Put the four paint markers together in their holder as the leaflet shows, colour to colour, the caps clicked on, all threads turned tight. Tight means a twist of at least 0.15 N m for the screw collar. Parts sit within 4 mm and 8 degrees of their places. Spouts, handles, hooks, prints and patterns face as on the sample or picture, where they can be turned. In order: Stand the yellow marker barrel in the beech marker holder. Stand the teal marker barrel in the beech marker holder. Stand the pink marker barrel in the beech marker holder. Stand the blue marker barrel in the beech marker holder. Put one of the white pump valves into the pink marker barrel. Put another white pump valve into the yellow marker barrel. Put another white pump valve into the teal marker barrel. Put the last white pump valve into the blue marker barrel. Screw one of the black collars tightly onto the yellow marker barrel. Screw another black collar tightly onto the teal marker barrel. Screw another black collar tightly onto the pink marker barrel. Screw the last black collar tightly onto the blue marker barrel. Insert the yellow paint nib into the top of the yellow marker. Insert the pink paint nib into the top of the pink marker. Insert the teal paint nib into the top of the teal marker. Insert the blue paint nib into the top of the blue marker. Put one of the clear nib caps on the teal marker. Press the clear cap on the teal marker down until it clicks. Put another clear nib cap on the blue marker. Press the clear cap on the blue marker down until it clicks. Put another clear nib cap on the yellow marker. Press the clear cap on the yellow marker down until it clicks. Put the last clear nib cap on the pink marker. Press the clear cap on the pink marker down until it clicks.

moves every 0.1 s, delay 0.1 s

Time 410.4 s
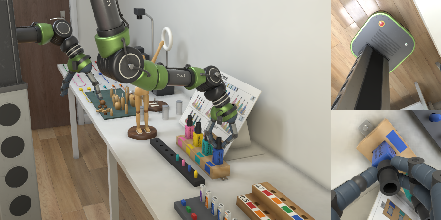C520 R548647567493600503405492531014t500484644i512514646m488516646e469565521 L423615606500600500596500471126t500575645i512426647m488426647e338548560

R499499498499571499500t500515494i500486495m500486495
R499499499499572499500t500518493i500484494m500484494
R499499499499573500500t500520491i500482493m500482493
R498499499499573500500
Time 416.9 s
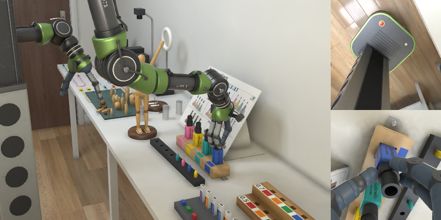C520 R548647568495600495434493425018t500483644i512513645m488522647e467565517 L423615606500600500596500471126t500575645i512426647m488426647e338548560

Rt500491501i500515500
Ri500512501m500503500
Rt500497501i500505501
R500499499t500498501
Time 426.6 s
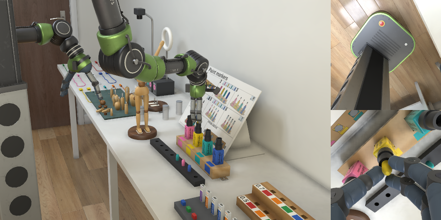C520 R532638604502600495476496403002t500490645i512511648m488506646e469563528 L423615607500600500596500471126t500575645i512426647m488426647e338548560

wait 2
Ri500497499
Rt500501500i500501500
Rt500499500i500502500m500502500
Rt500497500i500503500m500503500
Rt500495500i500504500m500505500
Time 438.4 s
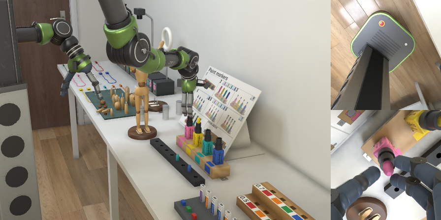C520 R524638623502600493476494403016t500483645i512519647m488513646e473559540 L423615607500600500596500471126t500575645i512426647m488426647e338548560

hold
Ri500499500
Rm500501500
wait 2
R499491499
R499483497
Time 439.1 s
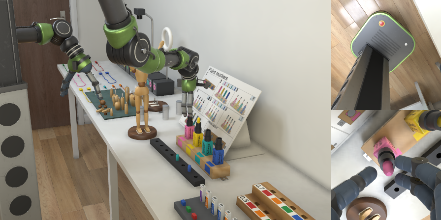C520 R524638623502600493476494403020t500481645i512518646m488518646e473559540 L423615607500600500596500471126t500575645i512426647m488426647e338548560

R495475487501502500500
R491475474502504500500
R486487457503507501500
R482503445503508501500
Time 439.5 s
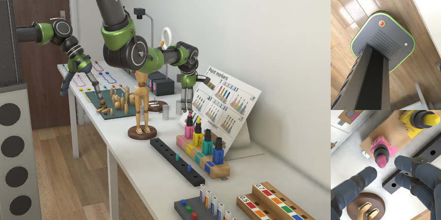C520 R523632620502600494474495403020t500481645i512518646m488518646e470561535 L423615607500600500596500471126t500575645i512426647m488426647e337548560

R480520438503508501500
R480530437502508501500
R481537440502508500500
R482541444501508500500
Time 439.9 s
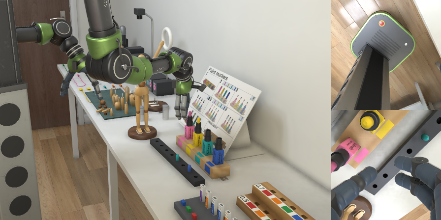C520 R517635602500600498466498406020t500481645i512518646m488518646e460566519 L423615606500600500596500471126t500575645i512426647m488426647e338548560

R485543452502507500500
R488541463502506500500
R492535476501505500500
R496528488
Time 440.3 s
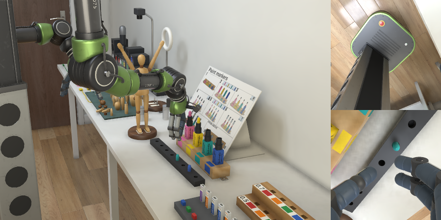C520 R512649586500600500459500409020t500481645i512518646m488518646e451567508 L423615606500600500596500471126t500575645i512426647m488426647e338548560

R498517496
hold
hold
R500500500
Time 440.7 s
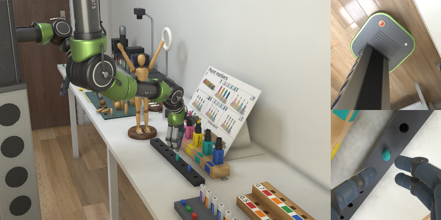C520 R511656583500600500456500410020t500481645i512518646m488518646e451567507 L423615607500600500596500471126t500575645i512426647m488426647e338548560

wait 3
R499503500
R499507500
R499509500501500499500
R499510499
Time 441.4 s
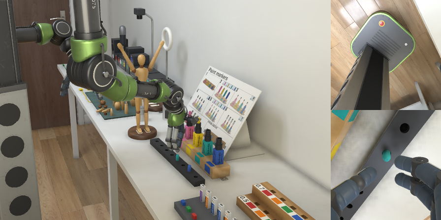C520 R511657583500600500456500410020t500481645i512518646m488518646e451567508 L423615607500600500596500471126t500575645i512426647m488426647e338548560

R499511499
R500513499500500500500
R500514500
R500514500
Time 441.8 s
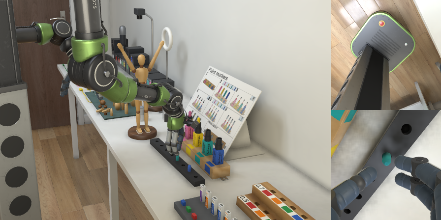C520 R511661583501600500456501410020t500481645i512518646m488518646e452567508 L423615606500600500596500471126t500575645i512426647m488426647e338548560

R500512500
R500510500
hold
R499503499
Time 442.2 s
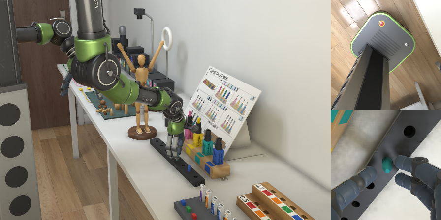C520 R511665583500600500456500410020t500481645i512518646m488518646e454567511 L423615607500600500596500471126t500575645i512426647m488426647e338548560

hold
hold
Rt500505500i500495500m500496500
hold
Rt500505500i500495500m500496500
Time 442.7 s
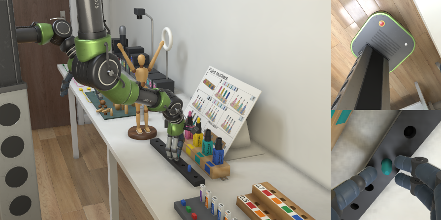C520 R511666583500600500456500410018t500482645i512518647m488517646e454567511 L423615607500600500596500471126t500575645i512426647m488426647e338548560

Rt500505500i500495500m500495500
Rt500505500i500495500
Rt500505500i500495500m500495500
Rt500499500i500500499m500495500
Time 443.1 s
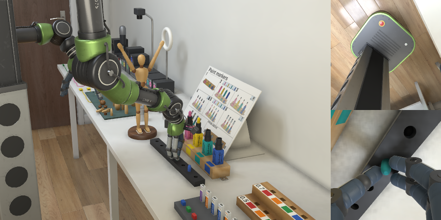C520 R511666583500600500456500410007t500488646i512512647m488512646e454567511 L423615607500600500596500471126t500575645i512426647m488426647e338548560

Rt500499499i500500499m500495500
Rm500495500
Rt500506498i500496499m500499499
hold
